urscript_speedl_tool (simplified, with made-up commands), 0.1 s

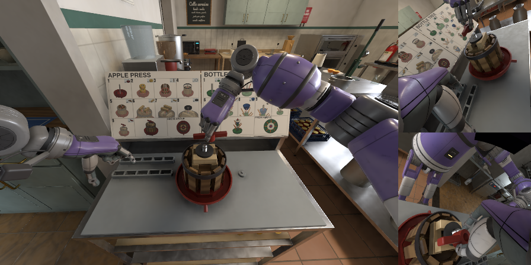R 36 267 333, -20 97 15, -56 1 -83, 13, tips 15 27 124, 18 66 125, 7 45 63, -10 43 56. L -240 320 233, 0 100 0, -68 0 -73, 59, tips 15 4 124, 15 -98 125, 6 -44 74, -10 -40 66. Base. Head -12 38. Camera 517, 0 61 79, 100 0 0

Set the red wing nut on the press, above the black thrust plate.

right: speedl(in_tool([-0.010, 0.079, -0.001, -0.08, 0.00, -0.01]), a=5)
right: rq_move(255)
right: set_thumb([0.000, 0.000, 0.000])
right: set_index([0.000, 0.000, 0.000])
right: set_middle([0.000, 0.000, 0.000])
right: set_ring([0.000, 0.000, 0.000])
left: speedl(in_tool([0.000, 0.000, 0.000, 0.00, 0.00, 0.00]), a=5)
left: rq_move(98)
left: set_thumb([0.000, 0.000, 0.000])
left: set_index([0.000, 0.000, 0.000])
left: set_middle([0.000, 0.000, 0.000])
left: set_ring([0.000, 0.000, 0.000])
set_base([0.000, 0.000, 0.00])
set_head([0.00, 0.00])
